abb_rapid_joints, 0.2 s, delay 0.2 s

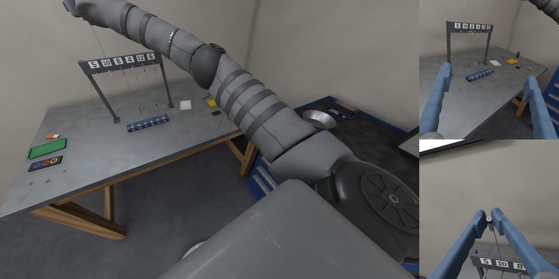R joints 101 5 -74 44 41 -42 -118, 905 -15 528, 98 19 -5, 19 -98 0, 8. L joints 14 40 26 117 -102 85 -57, 513 317 323, 61 -79 -9, -79 -61 0, 124. Camera 88 -42 566, 58 -36 -73, -53 -85 0
T_ROB_R: MoveAbsJ [100.8,4.5,-74.0,43.8,41.2,-42.2,-118.2], vmax, fine, tool0;
T_ROB_R: g_MoveTo 8.2;
T_ROB_L: MoveAbsJ [14.2,40.4,25.8,116.7,-101.6,85.0,-56.8], vmax, fine, tool0;
T_ROB_L: g_MoveTo 124.0;

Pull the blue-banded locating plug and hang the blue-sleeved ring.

T_ROB_R: MoveAbsJ [100.8,3.6,-74.2,42.2,40.0,-40.7,-118.0], vmax, fine, tool0;
T_ROB_R: g_MoveTo 0.4;
